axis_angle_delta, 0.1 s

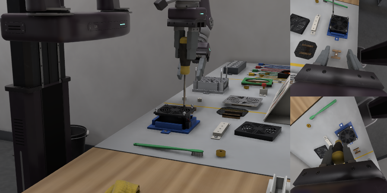R 425 -90 1040, -1 0 -100, -93 36 0, 30. L 372 127 942, 1 -67 -74, -100 0 -1, 55. Base. Camera 731 -1068 1163, -39 89 -23, 92 40 0

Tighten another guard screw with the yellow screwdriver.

right position: 0.1 -0.1 -0.1; rotation: 0.02 -0.01 1.00 29.0; gripper: 0.0
base: 0.0 0.0 0.0
